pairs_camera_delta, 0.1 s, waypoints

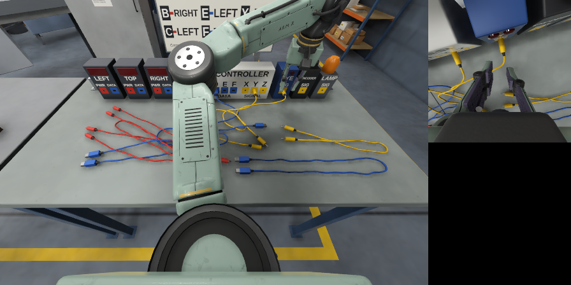R 276 -214 574, 4 50 87, 97 20 -16, 28. Base. Head 0 52. Camera 428, 0 -62 -78

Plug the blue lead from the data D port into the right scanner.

position x=-38 y=+29 z=-29 rotation rx=-0.5 ry=+19.3 rz=+24.3 | base forward=+0 left=+0 turn_left=+0.0 | head pan=+0.6 tilt=-0.5
